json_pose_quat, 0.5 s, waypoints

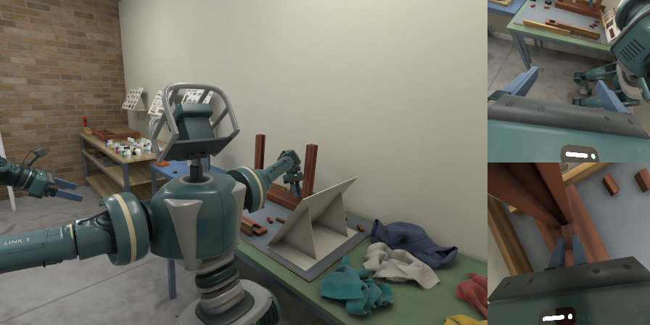R 174 -738 81, -49 12 -86, 24 97 0, 15. L 362 258 281, -3 -86 -51, -100 4 -1, 110. Base. Camera -595 389 620, 71 -65 -26, -67 -74 3
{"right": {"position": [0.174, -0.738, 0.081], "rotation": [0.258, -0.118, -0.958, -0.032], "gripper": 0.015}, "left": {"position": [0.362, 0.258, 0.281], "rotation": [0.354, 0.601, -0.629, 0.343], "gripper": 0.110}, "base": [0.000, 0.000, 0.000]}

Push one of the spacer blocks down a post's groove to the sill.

{"right": {"position": [0.165, -0.742, 0.072], "rotation": [0.260, -0.105, -0.959, -0.029], "gripper": 0.000}}
